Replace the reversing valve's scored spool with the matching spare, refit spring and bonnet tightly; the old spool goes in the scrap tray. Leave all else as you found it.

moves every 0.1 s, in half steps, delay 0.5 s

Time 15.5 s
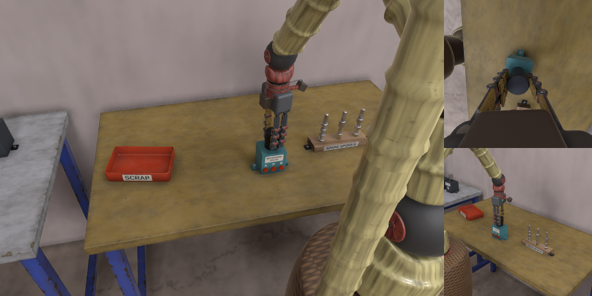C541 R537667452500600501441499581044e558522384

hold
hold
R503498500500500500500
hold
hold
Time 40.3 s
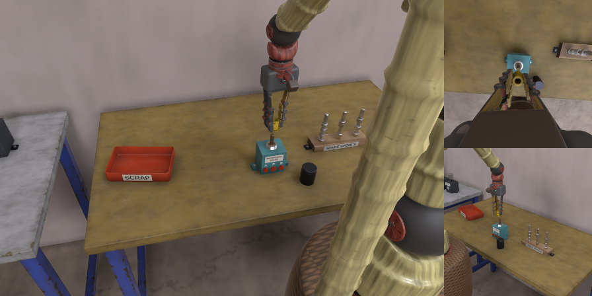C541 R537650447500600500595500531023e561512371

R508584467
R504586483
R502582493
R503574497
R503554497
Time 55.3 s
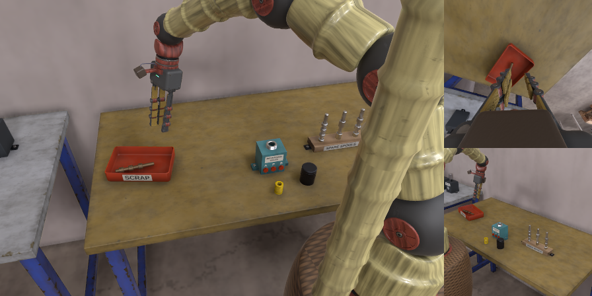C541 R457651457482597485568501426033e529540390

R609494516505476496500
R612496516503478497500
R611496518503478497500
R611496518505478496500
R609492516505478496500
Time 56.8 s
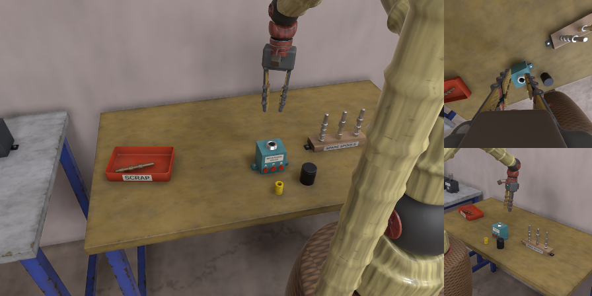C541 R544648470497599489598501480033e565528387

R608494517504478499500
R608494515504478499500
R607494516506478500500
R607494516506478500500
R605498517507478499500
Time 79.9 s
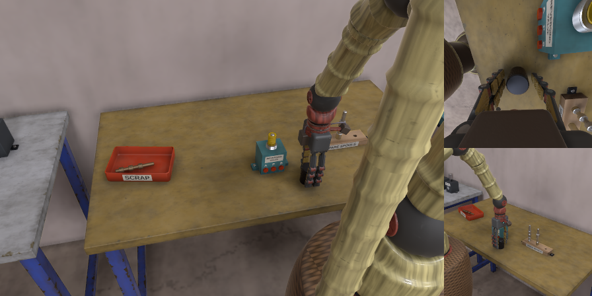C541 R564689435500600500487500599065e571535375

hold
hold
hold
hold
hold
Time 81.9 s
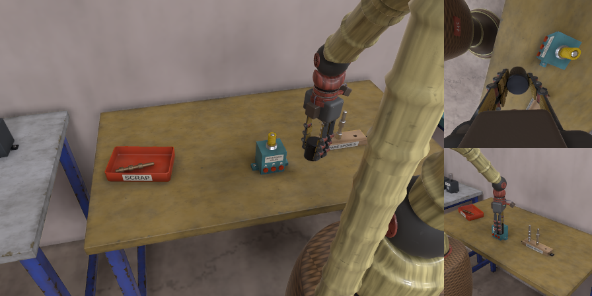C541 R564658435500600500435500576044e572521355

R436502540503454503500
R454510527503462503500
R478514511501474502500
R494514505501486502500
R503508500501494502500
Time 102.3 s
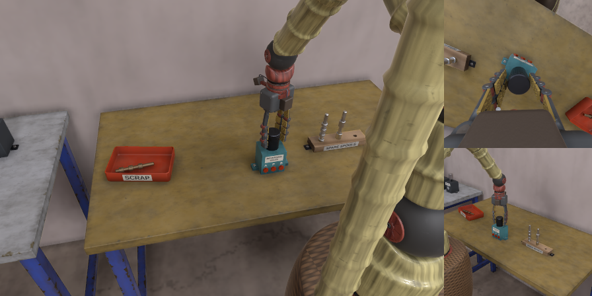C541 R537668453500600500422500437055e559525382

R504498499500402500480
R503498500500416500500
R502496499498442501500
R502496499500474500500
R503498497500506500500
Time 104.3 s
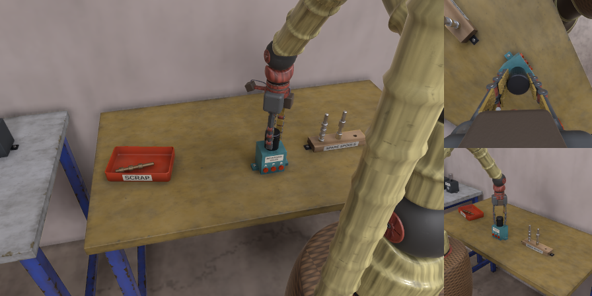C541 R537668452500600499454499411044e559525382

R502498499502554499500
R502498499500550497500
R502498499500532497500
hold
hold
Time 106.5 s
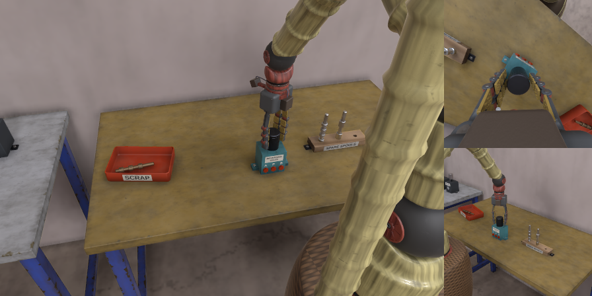C541 R537668452500600500440500420055e558525382

R503496500498448501500
R503498497500476500500
R502498499500506500500
R502498499500534500500
R502498499500554500500
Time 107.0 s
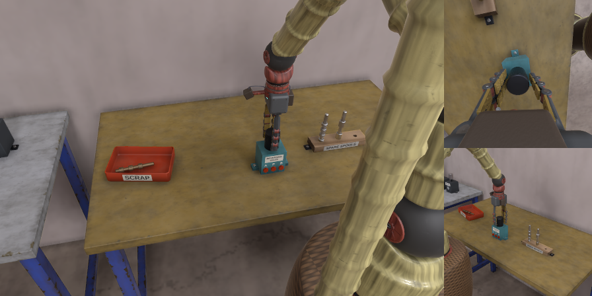C541 R537668452501600500513500401055e558525382

R502496499500566500500
R502496499502570499500
R502496499502570499500
R502496499502572499500
R502496499502572499500
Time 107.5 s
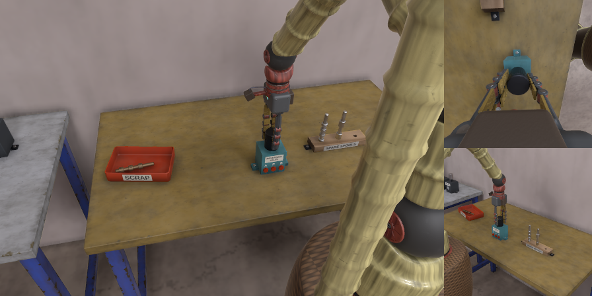C541 R537668452500600499508499400045e558525382

R502496499502568499500
R502496499502560499500
R502496499502544499500
hold
hold
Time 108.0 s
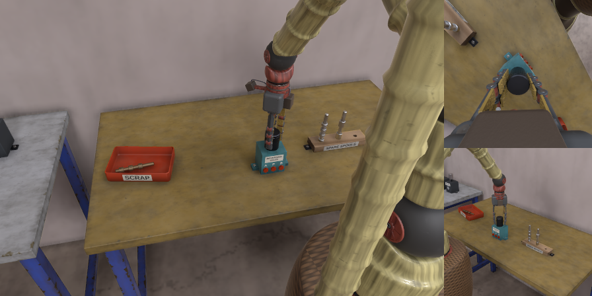C541 R537668452500600499445499416044e559525382

hold
R502496499502500499511
hold
hold
hold
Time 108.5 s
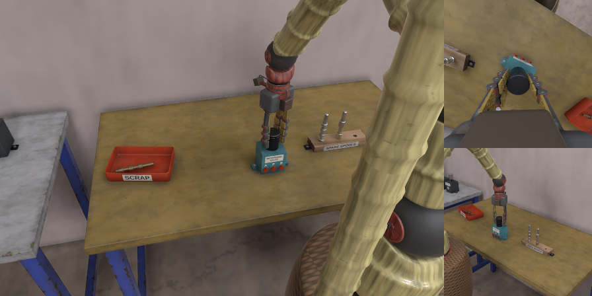C541 R537668452499600500422499438044e559524382

hold
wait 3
R503498500500486500500
R503498500500462500500
R502496499500436500500
R503496497498416501500
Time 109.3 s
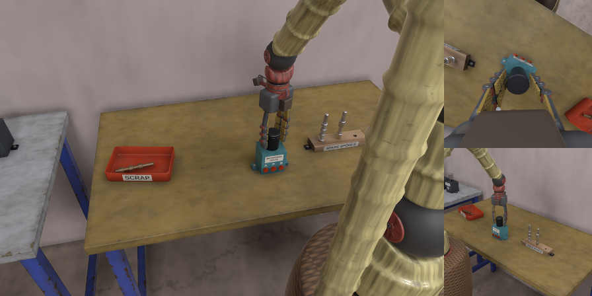C541 R537668452500600500422500438055e559524382

R503496497498404501500
R503498497500400503500
R502498499501408502480
R504498499500424500500
R503496500500448500500
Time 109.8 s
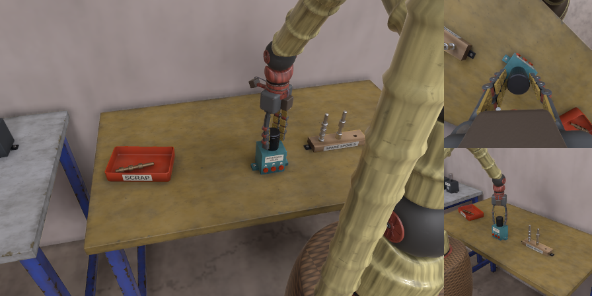C541 R536668452500600500447500415055e558524382

hold
R502496499500506500500
R503498497500532500500
R502498499500554500500
R502498499500566500500
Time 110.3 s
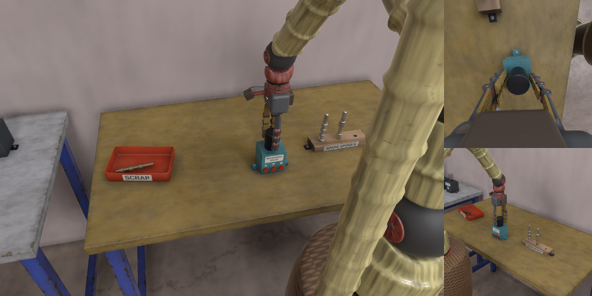C541 R537668452501600500524500403055e558524382

R502498499500570500500
R502496499500572500500
R502496499502574499500
R502496499502578499500
R503496500500574500500
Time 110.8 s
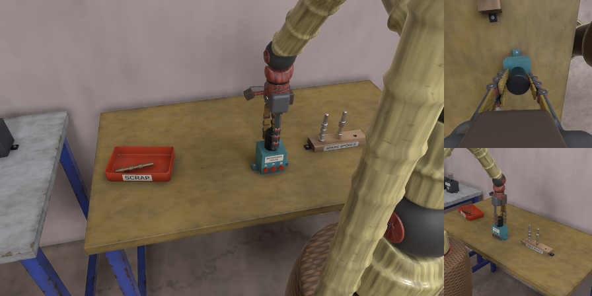C541 R537668452500600500502500400045e558524382

R504498499500568500500
R503498497502552499500
R503498500500528500500
hold
R503498497500508500500
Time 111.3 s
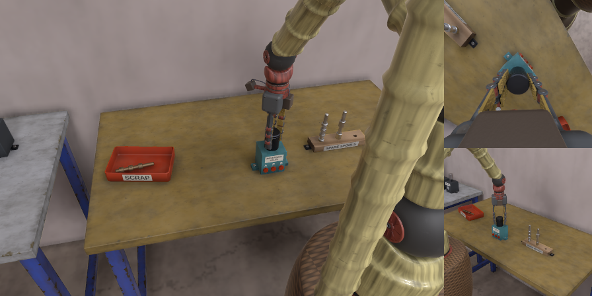C541 R536668453500600500443500418045e558524382

hold
hold
hold
R503498497500506500513
hold
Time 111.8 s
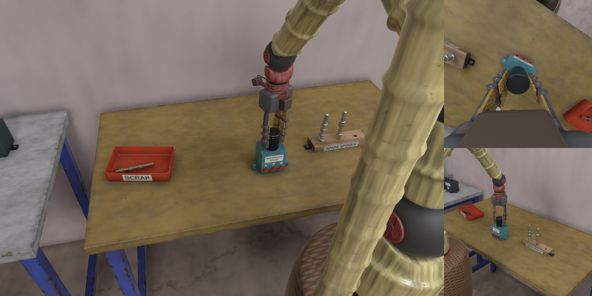C541 R536668452500600500423500436044e558524382

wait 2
R504496499
hold
R503490500500500500540
R502480499500500500540
R502462499500500500540
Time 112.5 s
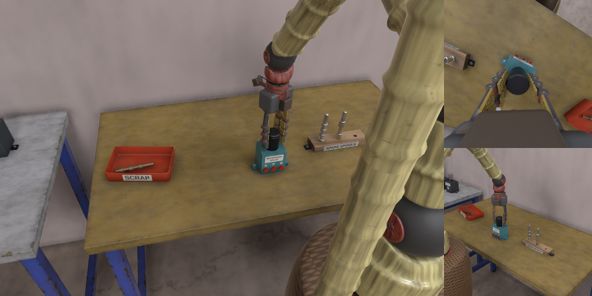C541 R537668452500600500422500437054e558524382

R502442499500500500540
R501420502501500502535
R502408499
R503406497
R502414499
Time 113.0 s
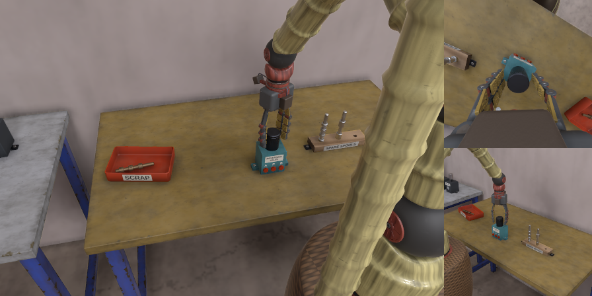C541 R537665452500600500422500438076e559523380

R503432500
R501454502
R503476500
hold
R503496497
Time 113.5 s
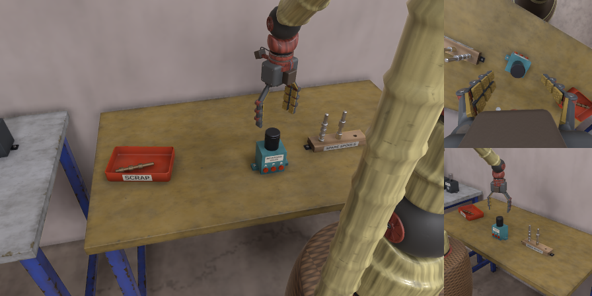C541 R537642452500600501422500438111e563514369

hold
hold
hold
hold
hold
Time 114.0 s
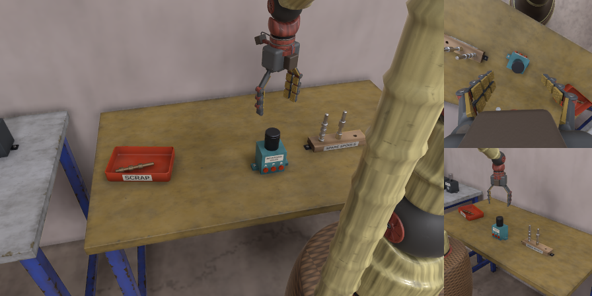C541 R537636452500600500422500438111e563512367

hold
hold
hold
hold
hold
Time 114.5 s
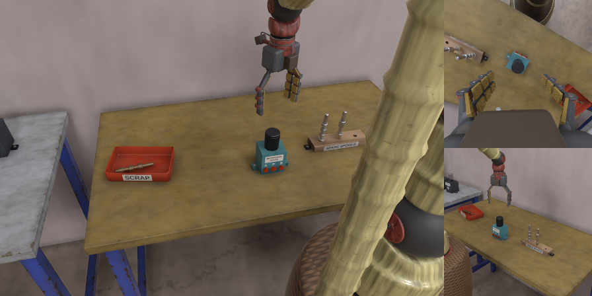C541 R537636452500600500422500438111e563512367

hold
hold
hold
hold
hold
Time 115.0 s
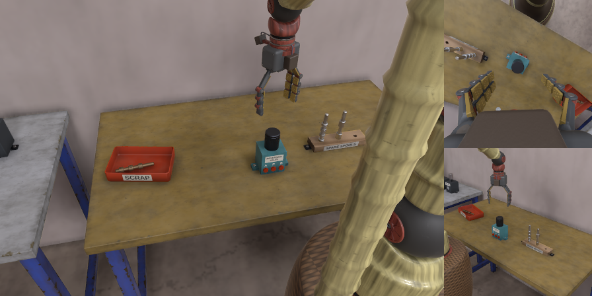C541 R537636452500600500422500438111e563512367

done
